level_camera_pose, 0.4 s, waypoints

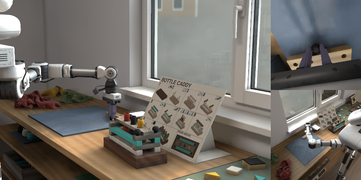R -123 504 2017, 0 100 0, -56 0 83, 23. Base. Camera 538, 0 18 98, 100 0 0
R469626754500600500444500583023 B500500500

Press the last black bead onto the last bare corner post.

R469622754500600500444500583000
